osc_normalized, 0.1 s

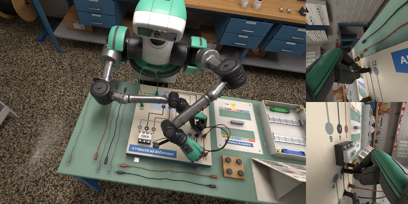R 435 261 88, 64 33 -69, -45 90 2, 0, tips 11 45 123, 16 54 126, 6 44 65, -9 41 58, -21 41 53. L 535 256 85, -35 61 -71, -86 -51 -2, 0, tips 9 -40 124, 16 -54 126, 6 -45 63, -10 -42 56, -22 -42 51. Base. Camera 817 21 875, -55 0 -83, -12 99 7

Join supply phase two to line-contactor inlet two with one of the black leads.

[-0.009, 0.010, 0.050, 0.000, 0.000, 0.000, 1.00, -0.007, -0.081, 0.025, -0.013, 0.082, 0.031, 0.000, 0.000, 0.027, 0.000, 0.003, 0.019, -0.001, -0.001, 0.014, 0.000, 0.000, 0.000, 0.000, 0.000, 0.000, 1.00, 0.000, 0.000, 0.000, 0.000, 0.000, 0.000, 0.000, 0.000, 0.000, 0.000, 0.000, 0.000, 0.000, 0.000, 0.000, 0.000, 0.000, 0.000]
